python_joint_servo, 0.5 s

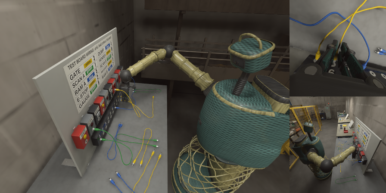R joints 121 41 59 99 -72 -75 52, 782 -205 100, 7 -1 -100, 2 100 0, 12. Torso joints 486. Base. Camera 539 746 831, 6 -81 -58, -100 -10 2
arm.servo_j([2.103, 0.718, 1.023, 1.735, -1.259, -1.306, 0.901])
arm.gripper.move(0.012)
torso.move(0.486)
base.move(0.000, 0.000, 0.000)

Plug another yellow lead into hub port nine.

arm.servo_j([2.078, 0.697, 1.036, 1.678, -1.259, -1.311, 0.873])
arm.gripper.move(0.000)
torso.move(0.487)
